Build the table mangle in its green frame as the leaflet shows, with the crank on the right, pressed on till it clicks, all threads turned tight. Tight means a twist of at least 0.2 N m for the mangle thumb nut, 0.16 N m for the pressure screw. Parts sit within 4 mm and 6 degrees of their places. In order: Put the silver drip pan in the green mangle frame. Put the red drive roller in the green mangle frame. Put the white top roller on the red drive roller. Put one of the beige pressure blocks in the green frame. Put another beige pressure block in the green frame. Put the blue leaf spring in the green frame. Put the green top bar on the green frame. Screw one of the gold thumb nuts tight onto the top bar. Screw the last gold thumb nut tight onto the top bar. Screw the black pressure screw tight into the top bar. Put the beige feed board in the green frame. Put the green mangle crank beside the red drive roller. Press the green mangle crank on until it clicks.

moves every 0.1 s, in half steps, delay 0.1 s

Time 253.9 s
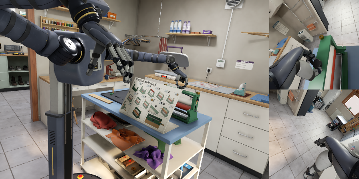C514 R485521365500600500596500474096t515488623i521606624m504606625r487607622l472604602e382481374 L596567570502600500402502517024t527472623i522430625m506437623r490459557l478459551e501519613

Lt495501500i501499500m500497500r500501501l500501501
Lt495502500i501498500m500495501
Lt496502500i500496500m500495501
Lt498503500i500495500m500496500
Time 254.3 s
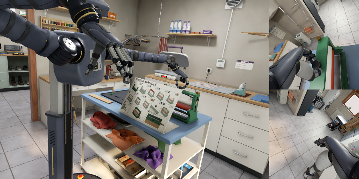C514 R485522365500600500596500473096t515488623i521606624m504606625r487607622l472604602e382481374 L597567569502600500403502524030t524476624i523428625m505433624r490460557l478460552e502519613

Lt495505500i500498500m501495501r500500502l500500502
Lt492505500i500501500r500499505
Lt494502500r500500505l501501505
Lr500501503
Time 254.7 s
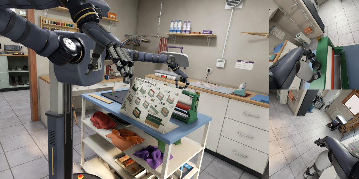C514 R485522365500600500596500473096t515488623i521606624m504606625r487607622l472604602e382481374 L597567569502600500403502524039t517481624i523426625m506428625r490459561l478460554e502519613

Lt499499500i501501500r500501503l501501504
hold
Lm500499500r500500502
L500498500t499502500i500497500m500496500l500500501
L498488500r500499501
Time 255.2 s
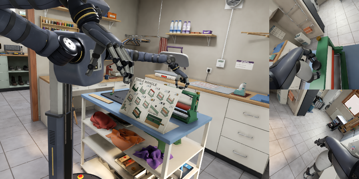C514 R485522365500600500596500473096t515488623i521606624m504606625r487607622l472604602e382481374 L597567569502600500403502524038t516480624i524427625m506427625r490460565l479461559e502519613

L498474500
L500454500
L500440498
L500448500
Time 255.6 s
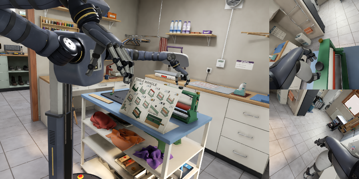C514 R485522365500600500596500474096t515488623i521606624m504606625r487607622l472604602e382481374 L597559569502600499403502524043t515482624i524424625m506424625r490460566l479461560e502518613

L500464500
L500482500
hold
hold
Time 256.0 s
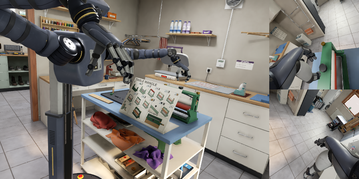C514 R485522365500600500596500474096t515488623i521606624m504606625r487607622l472604602e382481374 L596553569502600500403502524043t515482624i524424625m506424625r490460566l479461560e502517613

hold
B500500505
B500500513
B500500523
R502500502 L500502504 B500500532
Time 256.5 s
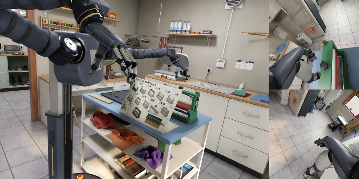C514 R488522366500600500597500476096t515488623i521606624m504606625r487607622l472604602e384481374 L595553573502600500402502522043t515482624i524424625m506424625r490460566l479461560e500517614

B500500541
L500500504 B500500549
R502500502 B500500556
L498498502 B500500562
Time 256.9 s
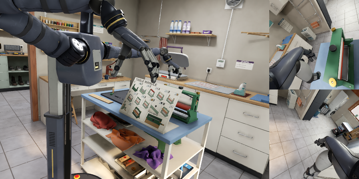C514 R505522376500600500599500489096t515488623i521606624m504606625r487607622l472604602e399481370 L583553596502600500400502509043t515482624i524424625m506424625r490460566l479461560e486517623

L498500502 B500500568
B500500572
R500498502 B500500576
B500500579
